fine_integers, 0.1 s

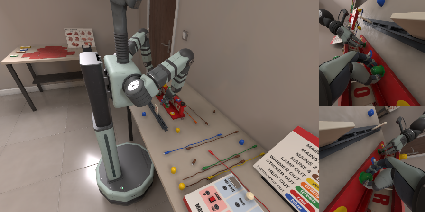R 383 58 37, 28 1 -96, 0 100 1, 22, tips 10 20 104, 21 52 105, 6 56 106, -9 36 47. L 386 235 36, 26 -1 -96, 0 100 -1, 23, tips 10 -19 104, 21 -54 105, 5 -55 105, -8 -36 47. Base. Camera -93 -755 714, 36 72 -60, 91 -40 7
38342,5836,3741,-26,28574,98,2166,1019,1958,10449,2066,5163,10493,560,5604,10564,-908,3574,4667,38634,23533,3630,4,28752,-169,2263,1047,-1915,10428,2091,-5357,10490,509,-5519,10547,-818,-3571,4678,0,0,0

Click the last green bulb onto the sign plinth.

37836,5746,5949,234,28649,136,3823,1219,1058,10449,2066,6663,10493,560,6504,10564,-808,3374,5167,38353,23505,5017,7,28771,-156,3992,1147,-1115,10428,2091,-6757,10490,509,-6719,10447,-818,-3471,5078,-7,16,-3
